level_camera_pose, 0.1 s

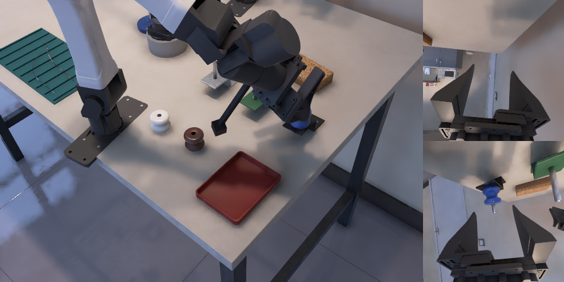R 118 544 587, 70 61 38, -48 0 88, 75. L 261 524 1028, 66 58 -48, 64 -10 76, 75. Camera 636, -4 73 68, 100 5 0
R530636397570561538452500588075 L565631507566558452564490576075

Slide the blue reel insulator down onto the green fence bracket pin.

R531639397569561538452500588075
